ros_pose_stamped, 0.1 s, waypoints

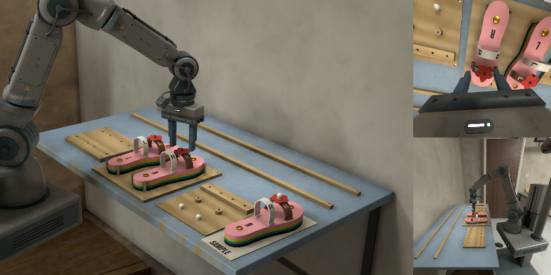R 398 -294 104, 0 0 -100, -10 100 0, 52. Base. Camera -775 -1236 719, 75 55 -37, 60 -80 3
pose: {position: {x: 0.3979, y: -0.2943, z: 0.1041}, orientation: {x: -0.049, y: 0.999, z: -0.001, w: 0.001}}
gripper: {position: 0.0524}
base: {forward: 0.0000, left: 0.0000, turn_left: 0.000}

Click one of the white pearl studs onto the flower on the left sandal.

pose: {position: {x: 0.3658, y: -0.3183, z: 0.1141}, orientation: {x: -0.049, y: 0.999, z: -0.001, w: -0.003}}
gripper: {position: 0.0264}
base: {forward: 0.0008, left: 0.0000, turn_left: 0.001}
